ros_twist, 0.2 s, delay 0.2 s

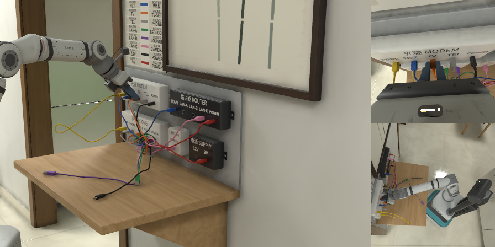R 459 575 214, 52 44 -73, 63 -77 -2, 14. Base. Camera 754 -1305 564, -6 97 -23, 100 6 0

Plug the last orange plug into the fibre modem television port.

twist: {linear: {x: 0.000, y: 0.000, z: 0.000}, angular: {x: 0.04, y: 0.01, z: 0.01}}
gripper: {position: 0.029}
cmd_vel: {linear: {x: 0.000, y: 0.000}, angular: {z: 0.00}}
